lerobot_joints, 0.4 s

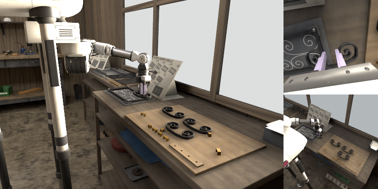R joints -72 100 97 118 84 79 -46, 659 99 72, 0 -1 -100, 2 -100 1, 29. Torso joints 623. Base. Camera 34 -1001 434, 47 84 -28, 87 -49 1
{"j1.pos": -71.7, "j2.pos": 99.5, "j3.pos": 97.1, "j4.pos": 118.0, "j5.pos": 84.5, "j6.pos": 79.2, "j7.pos": -46.4, "grip.pos": 27, "t1.pos": 623.1, "forward.pos": 0.0, "left.pos": 0.0, "turn_left.pos": 0.0}

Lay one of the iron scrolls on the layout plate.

{"j1.pos": -78.4, "j2.pos": 98.2, "j3.pos": 97.2, "j4.pos": 109.0, "j5.pos": 84.7, "j6.pos": 80.3, "j7.pos": -30.4, "grip.pos": 32, "t1.pos": 623.9, "forward.pos": 0.0, "left.pos": 0.0, "turn_left.pos": 0.0}
